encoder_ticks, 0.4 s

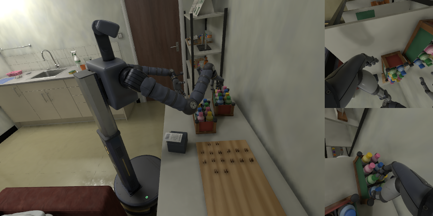R joints 40 36 -18 88 33 -82 17, 642 -346 1010, -1 0 -100, 100 -8 -1, 40, tips 15 19 125, 23 74 126, 6 74 125, -10 40 66, -21 39 60. L joints 67 10 -85 46 -46 67 -89, 575 -93 971, -28 -96 7, 9 5 99, 96, tips 15 12 123, 21 -106 124, 4 -106 125, -13 -107 122, -28 -104 102. Torso joints 773. Base. Camera -310 -907 1572, 51 67 -54, 73 -67 -13
2507,2454,1842,3046,2424,1116,2246,40,15,19,125,23,74,126,6,74,125,-10,40,66,-21,39,60,2816,2167,1078,2571,1519,2815,1040,96,15,12,123,21,-106,124,4,-106,125,-13,-107,122,-28,-104,102,773,0,0,2048

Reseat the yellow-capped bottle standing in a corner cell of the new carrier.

2676,2310,1767,2726,2350,1237,2199,40,15,19,125,23,74,126,6,74,125,-10,40,66,-21,39,60,2816,2167,1078,2571,1520,2816,1040,96,15,12,123,21,-106,124,4,-106,125,-13,-107,122,-28,-104,102,773,0,0,2048
